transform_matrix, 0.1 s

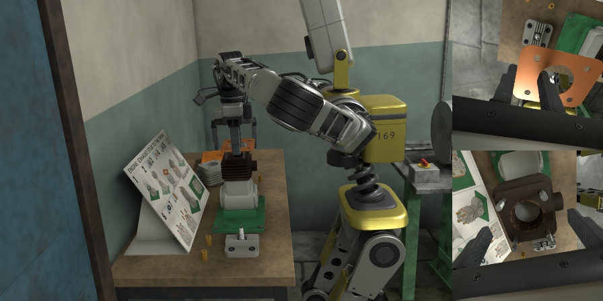R 358 -41 245, 0 -1 -100, -100 0 0, 110. L 331 203 311, 0 0 -100, 0 -100 0, 31. Base. Camera 234 1195 616, 12 -95 -30, -99 -10 -8
right matrix: 0.001 -1.000 -0.004 0.358 -1.000 -0.001 -0.005 -0.041 0.005 0.004 -1.000 0.245; gripper: 0.110
left matrix: 1.000 -0.003 -0.003 0.331 -0.003 -1.000 -0.003 0.203 -0.002 0.003 -1.000 0.311; gripper: 0.031
base: 0.000 0.000 0.000

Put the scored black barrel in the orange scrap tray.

right matrix: 0.002 -1.000 -0.001 0.358 -1.000 -0.002 0.000 -0.042 0.000 0.001 -1.000 0.240
left matrix: 1.000 -0.012 -0.003 0.330 -0.012 -1.000 -0.003 0.207 -0.002 0.003 -1.000 0.312; gripper: 0.025
